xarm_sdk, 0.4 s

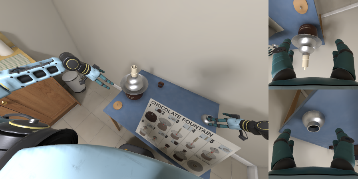R 469 -488 844, 47 26 -84, -50 87 -1, 112, tips 18 -66 131, 19 66 131, -19 66 131, -19 -66 131. L 465 306 1031, 41 -34 -85, 64 77 0, 112, tips 18 66 131, 19 -66 131, -19 -66 131, -19 66 131. Base. Camera 124 18 1464, 57 15 -80, 26 -97 0
right.set_servo_cartesian([468.8, -487.9, 844.2, -179.4, 32.4, -149.6])
right.set_gripper_position(850)
right.move_thumb(18.4, -66.3, 131.1)
right.move_index(18.6, 65.8, 131.1)
right.move_middle(-18.6, 66.1, 130.7)
right.move_ring(-18.6, -66.3, 130.9)
left.set_servo_cartesian([465.1, 305.7, 1031.2, -179.7, 32.0, 140.5])
left.set_gripper_position(850)
left.move_thumb(18.3, 65.7, 131.1)
left.move_index(18.6, -65.8, 131.2)
left.move_middle(-18.6, -66.5, 130.7)
left.move_ring(-18.6, 66.3, 130.6)
base.move(0.0, 0.0, 0.0)

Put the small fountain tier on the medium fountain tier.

right.set_servo_cartesian([469.9, -487.6, 799.6, -179.7, 32.4, -150.1])
right.move_thumb(18.1, -66.1, 131.1)
right.move_index(18.6, 66.1, 131.4)
right.move_middle(-18.6, 66.2, 130.5)
right.move_ring(-18.6, -66.4, 130.7)
left.set_servo_cartesian([465.0, 305.7, 1031.3, -179.7, 32.0, 140.5])
left.move_thumb(18.4, 65.7, 131.4)
left.move_index(18.6, -66.1, 131.3)
left.move_middle(-18.6, -66.7, 130.4)
left.move_ring(-18.6, 66.1, 130.7)
base.move(0.1, 0.0, 0.0)
